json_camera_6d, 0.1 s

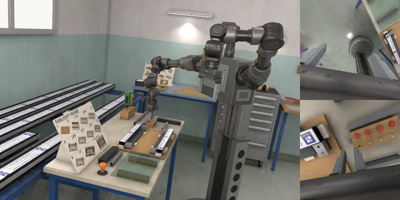R 4 142 2211, -11 96 25, 36 -19 91, 19. L 269 -32 1358, -10 96 25, -45 -27 85, 110. Base. Camera 1593, 11 -96 -25
{"right": {"position": [0.004, 0.142, 2.211], "rotation": [-0.926, -0.193, 0.325, 0.360, -0.194, 0.912], "gripper": 0.019}, "left": {"position": [0.269, -0.032, 1.358], "rotation": [-0.885, 0.026, -0.465, -0.454, -0.272, 0.849], "gripper": 0.110}, "base": [0.000, 0.000, 0.000]}

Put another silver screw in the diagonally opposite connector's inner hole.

{"right": {"position": [0.021, 0.138, 2.249], "rotation": [-0.885, -0.212, 0.414, 0.451, -0.175, 0.875], "gripper": 0.019}, "left": {"position": [0.270, -0.032, 1.357], "rotation": [-0.885, 0.025, -0.465, -0.454, -0.271, 0.849], "gripper": 0.110}, "base": [0.000, 0.000, 0.000]}
